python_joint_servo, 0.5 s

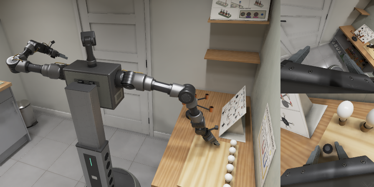R joints 41 84 -128 72 17 -23 -30, 220 -850 31, 35 -57 -74, -85 -52 -1, 48. L joints 66 110 -46 112 -49 43 -92, 390 507 519, 59 -59 -56, -64 -76 13, 110. Torso joints 872. Base. Camera -1117 -815 1186, 80 33 -50, 35 -94 -5
right.servo_j([0.720, 1.463, -2.231, 1.255, 0.296, -0.407, -0.528])
right.gripper.move(0.048)
left.servo_j([1.154, 1.922, -0.802, 1.963, -0.857, 0.755, -1.601])
left.gripper.move(0.110)
torso.move(0.872)
base.move(0.000, 0.000, 0.000)

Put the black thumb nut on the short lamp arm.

right.servo_j([0.708, 1.451, -2.234, 1.245, 0.302, -0.412, -0.518])
right.gripper.move(0.022)
left.servo_j([1.155, 1.923, -0.803, 1.963, -0.856, 0.755, -1.601])
